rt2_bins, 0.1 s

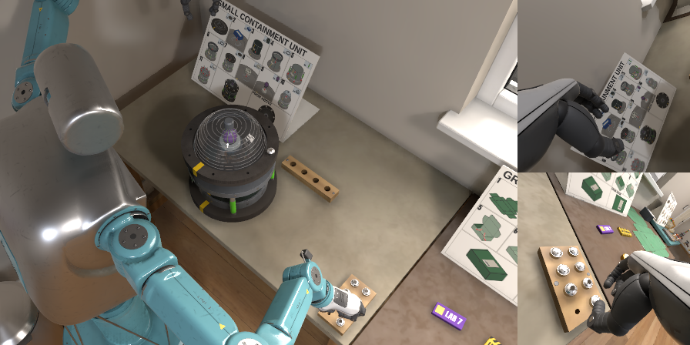R 438 -504 795, 0 0 -100, 67 -74 0, 14, tips 17 27 107, 17 67 108, 6 43 74. L 580 299 1122, 0 0 -100, -96 29 0, 49, tips 16 -15 124, 21 -79 125, 4 -79 125. Base. Camera 9 -752 2050, 34 46 -82, 81 -59 0

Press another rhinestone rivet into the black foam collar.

0 127 125 124 128 128 127 219 128 128 128 128 128 128 128 128 128 128 128 128 128 128 128 124 128 128 128 128 128 128 128 128 128 128 128 128
